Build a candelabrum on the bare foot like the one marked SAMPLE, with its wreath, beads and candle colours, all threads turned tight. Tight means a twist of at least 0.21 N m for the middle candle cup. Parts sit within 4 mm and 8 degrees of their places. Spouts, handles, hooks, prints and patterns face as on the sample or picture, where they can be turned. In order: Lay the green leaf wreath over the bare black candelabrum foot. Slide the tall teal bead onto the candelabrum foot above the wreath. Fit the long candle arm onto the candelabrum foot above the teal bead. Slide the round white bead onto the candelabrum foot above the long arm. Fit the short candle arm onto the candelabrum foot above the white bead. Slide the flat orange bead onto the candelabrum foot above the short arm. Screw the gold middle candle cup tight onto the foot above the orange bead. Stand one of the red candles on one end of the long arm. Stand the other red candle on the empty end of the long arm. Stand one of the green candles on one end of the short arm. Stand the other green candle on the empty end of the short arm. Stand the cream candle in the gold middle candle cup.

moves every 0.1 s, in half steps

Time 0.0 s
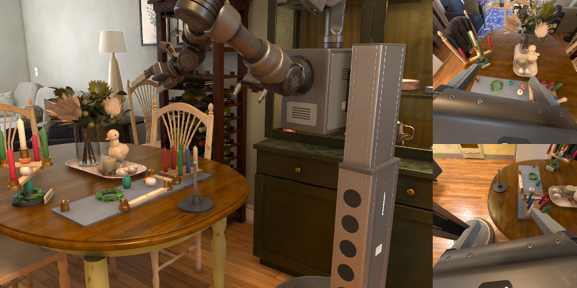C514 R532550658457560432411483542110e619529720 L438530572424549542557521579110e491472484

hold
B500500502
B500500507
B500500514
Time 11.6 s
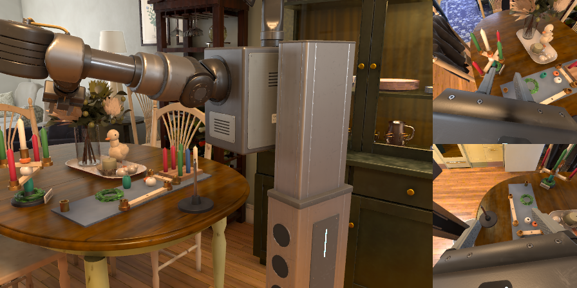C514 R480550604449560438416483552110e574528655 L377548540456560567590522538039e409499431

L544596549489540492500
L539594552487540493500
L534594552487538493500
L532596553487538493500
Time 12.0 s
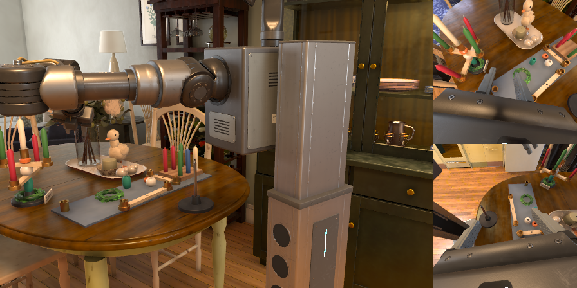C514 R480550604449560438417483552110e574528655 L385566550478567570597520512039e401519438

L531594551489538492500
L529594550489538492500
L527592551487538493500
L523592553487538493500
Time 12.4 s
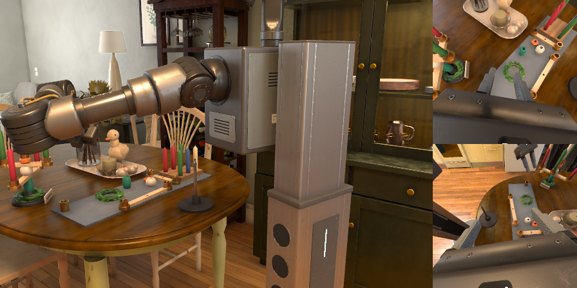C514 R480550604449560438417483552110e574528655 L390585560499573568598515485039e398541450

L518592556487538493500
L512594557487538493500
L507594557487538493500
L504592559487538493500
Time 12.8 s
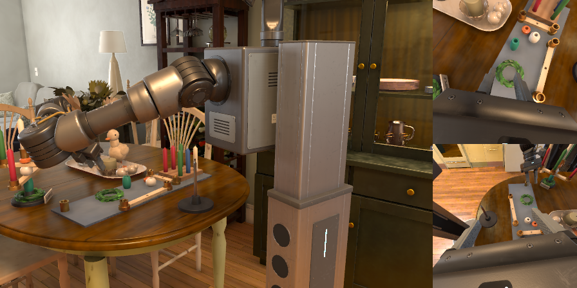C514 R480550604449560438417483552110e574528655 L392603571520578559591508459039e396554469

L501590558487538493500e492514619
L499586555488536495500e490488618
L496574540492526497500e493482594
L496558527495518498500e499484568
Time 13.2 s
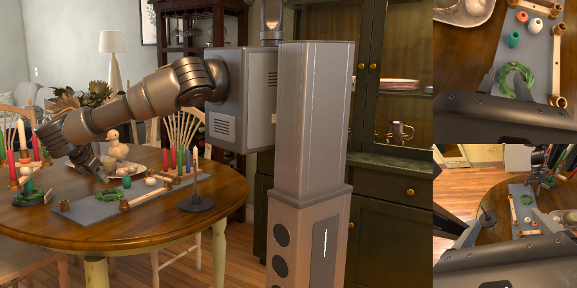C514 R480550604449560438417483552110e574528655 L393619580535581548580501440039e395554492

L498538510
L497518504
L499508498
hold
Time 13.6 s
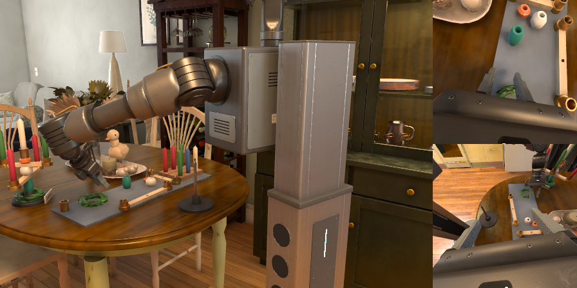C514 R480550604449560438416483552110e574528655 L392623581536581546579500438039e395554496

hold
hold
L494498492500492500500
L484496483500484500500
L474494471500474500500
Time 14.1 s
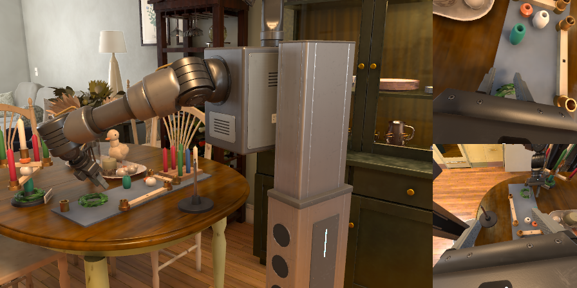C514 R480550604449560438416483552110e574528655 L391622580534581548582500442039e395554493

L469492462502466499500
L463492456502460499500
L462492454502460499500
L462490457502460499500
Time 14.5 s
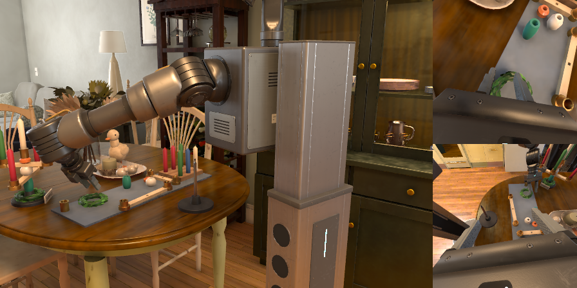C514 R480550604449560438416483552110e574528655 L384621572521581555593500464039e395555479

L463492459502462499500
L471500466502470499500
L480510474502478499500
L489514488501488502500
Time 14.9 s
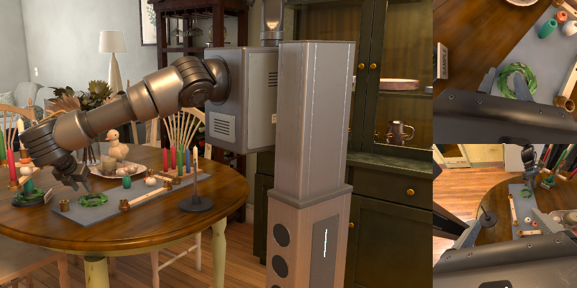C514 R480550604449560438416483552110e574528655 L378621565510580559599500484039e396554469

L495512496
L500506500
L500502500500500500500
hold
hold
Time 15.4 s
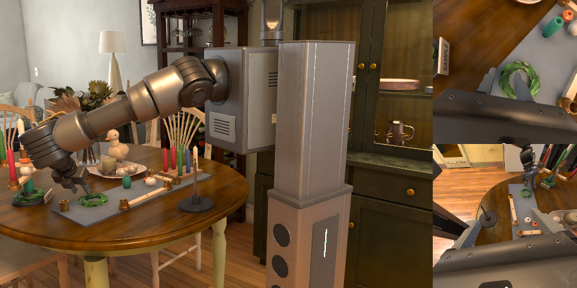C514 R480550604449560438416483552110e574528655 L378623565508580560599500486039e397554468

L503510501
L503522501499500498500
L504530500
L502526499
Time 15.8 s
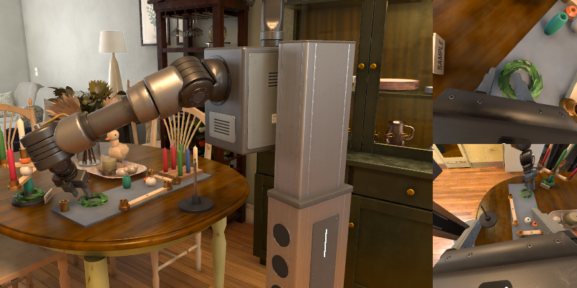C514 R480550604449560438416483552110e574528655 L378627565509580559599500486039e397556469

L502516499
hold
L500500500
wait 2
L500500500500500500497
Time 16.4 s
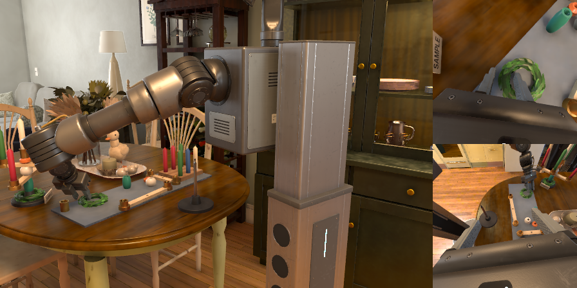C514 R480550604449560438416483552110e574528655 L378628565509580559599500486039e398557469

hold
hold
L500498500500500500497
hold
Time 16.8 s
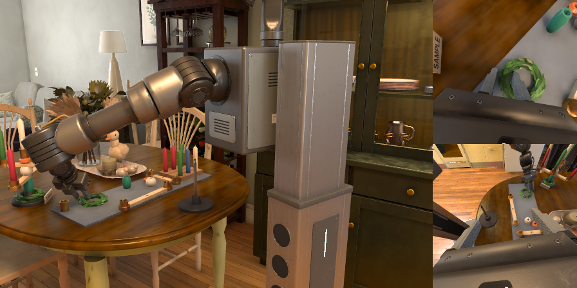C514 R480550604449560438416483552110e574528655 L378628565509580559599500486034e398557469

L500498500500500500497
hold
L500500500500500500497
hold
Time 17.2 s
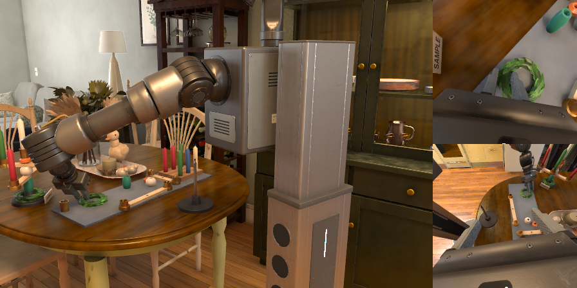C514 R480550604449560438416483552110e574528655 L378628565509580559599500486028e398557469

L500500500500500500497
hold
L500500500500500500497
hold
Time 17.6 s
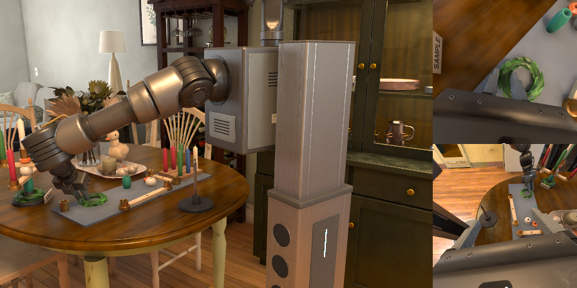C514 R480550604449560438416483552110e574528655 L378628565509580559599499486025e398557469

hold
L503488501
L507468501500502500500
L526446502501510502500
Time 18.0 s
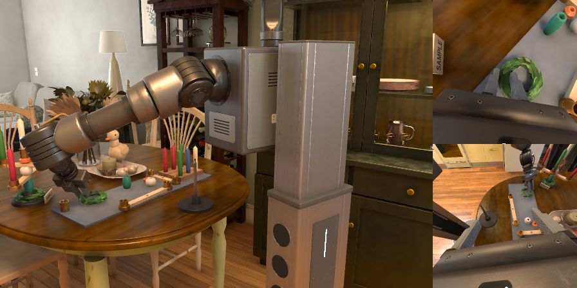C514 R480550604449560438416483552110e574528655 L379624565509580559599500485024e397556469

L560434502500520500497
L593434505500530500500
L609438506500536500500
L618444506500540500500
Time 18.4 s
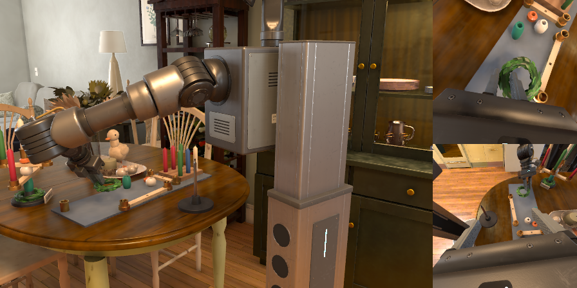C514 R480550604449560438416483552110e574528655 L396612566520580557594501466023e396551467

L618446506499542498500
L618446506499542498500
L618444506499542498497
L620446505500540500500
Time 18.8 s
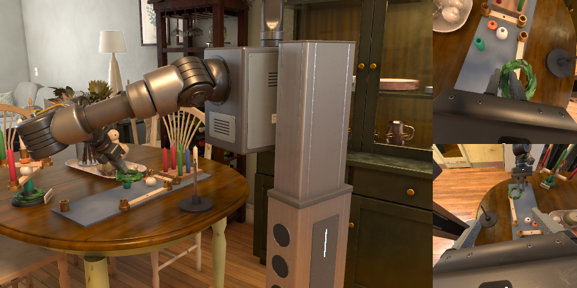C514 R480550604449560438416483552110e574528655 L419602567534580549582500442021e394549471

L619446503500540500500
L619446503501542497500e488482558
L617444504499542498500e483462567
L617444504499542498500e484450576
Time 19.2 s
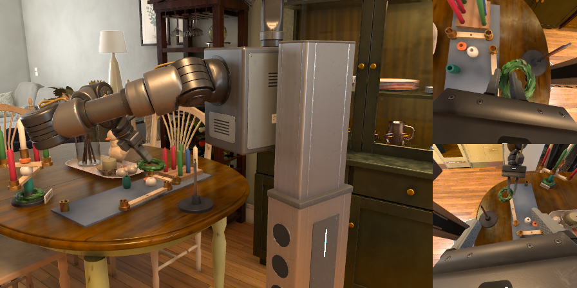C514 R480550604449560438416483552110e574528655 L441591567546580538564501423021e392546482

L617444504499540498500e490456589
L617446504499540498500e495458593
L618446501500542500500e501460601
L616450502500542500500e508452611
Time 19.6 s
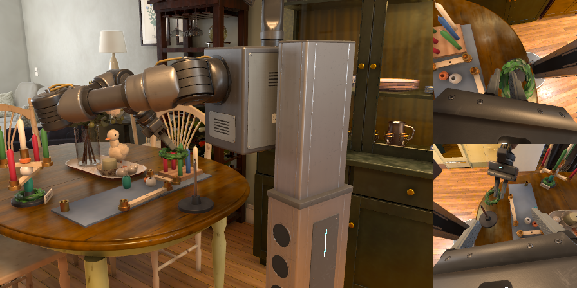C514 R480550604449560438416483552110e574528655 L463581568554580525541501409020e391538499

L616460502499542498500e517458615
L596484502499534498500e522484594
L564516501499522498500
L529532499500510500500
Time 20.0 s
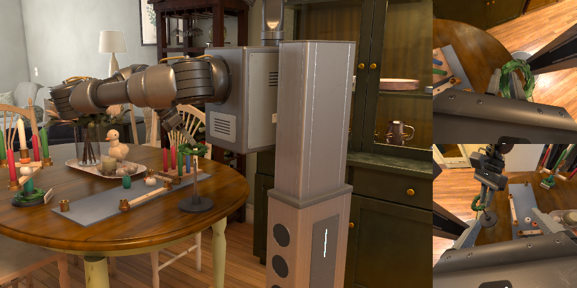C514 R481550604449560438416483552110e574528655 L480580568558580513522500402020e395534517

L508530498
L500514500
hold
hold
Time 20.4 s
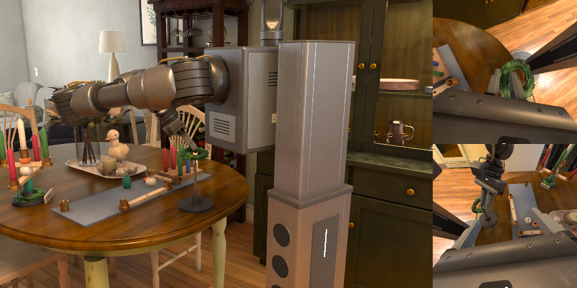C514 R480550604449560438416483552110e574528655 L480582568558580513521500402020e396537518

hold
L500500500
L500504500
L500520500
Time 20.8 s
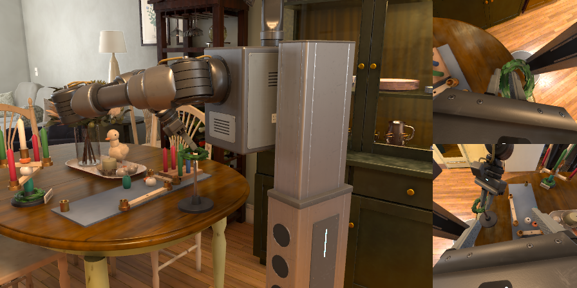C514 R480550604449560438416483552110e574528655 L480583568558580513521500402020e396537518

L500542500499500498500
L500570500
L500590500
L499602498
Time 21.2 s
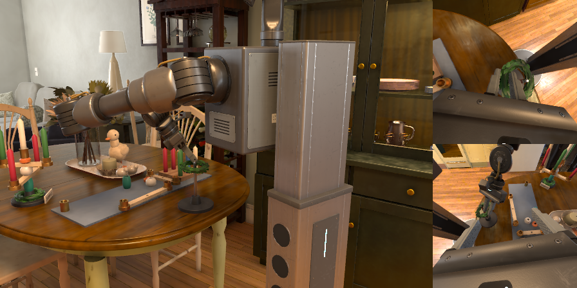C514 R480550604449560438416483552110e574528655 L480597568559580512521499402020e397545516

L499606498
L500606500
L500602500
L500584500
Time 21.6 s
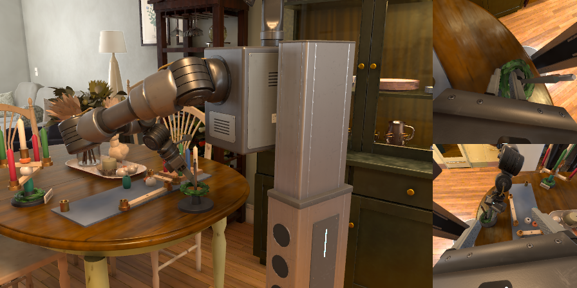C514 R480550604449560438416483552110e574528655 L480617568559580512521499402020e401558513

L499564498
L500548500
L500538500
L500522500
